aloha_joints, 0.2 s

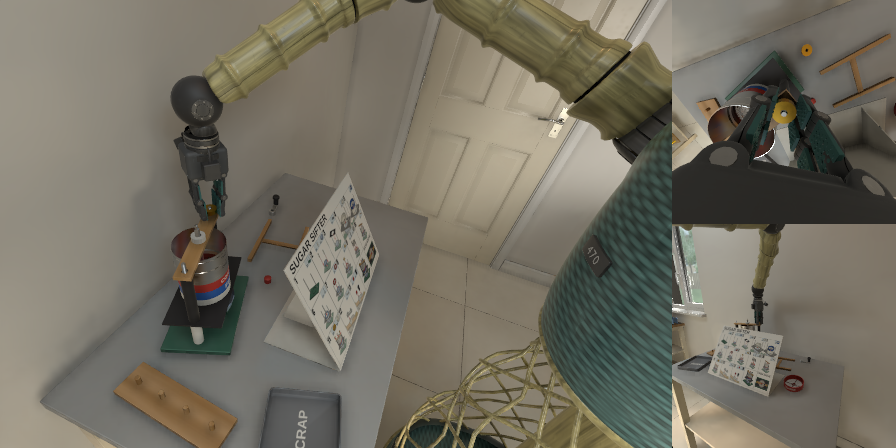R joints 112 21 43 83 -61 -57 -96, 858 -116 263, 1 0 -100, -64 -77 0, 25. Torso joints 794. Base. Camera 488 408 720, 12 -78 -61, -96 -26 14
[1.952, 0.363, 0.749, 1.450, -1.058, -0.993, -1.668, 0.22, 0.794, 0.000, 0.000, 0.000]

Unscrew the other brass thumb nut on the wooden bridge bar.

[1.920, 0.394, 0.814, 1.447, -1.111, -1.036, -2.122, 0.18, 0.794, 0.000, 0.000, 0.000]
